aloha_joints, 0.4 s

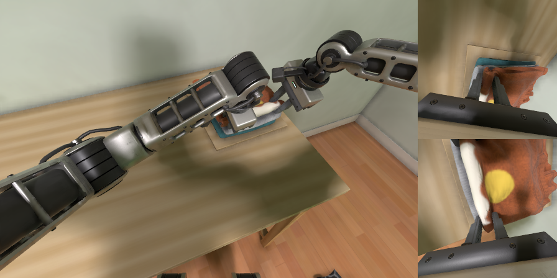R joints 80 47 -93 90 -98 57 -70, 545 -191 870, 30 26 -92, 85 36 38, 24. L joints 51 -3 -59 85 -159 102 173, 486 -55 872, 41 3 -91, 85 36 39, 24. Torso joints 396. Base. Head 0 52. Camera 115 0 1262, 62 0 -79, 0 -100 0
[0.887, -0.059, -1.038, 1.479, -2.776, 1.787, 3.014, 0.22, 1.402, 0.824, -1.618, 1.574, -1.711, 0.993, -1.225, 0.21, 0.396, 0.000, 0.000, 0.000, -0.001, 0.906]

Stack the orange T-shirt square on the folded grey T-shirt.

[0.885, -0.078, -1.027, 1.480, -2.676, 1.838, 2.925, 0.21, 1.435, 0.822, -1.626, 1.573, -1.633, 1.136, -1.236, 0.21, 0.396, 0.000, 0.000, 0.000, -0.002, 0.906]
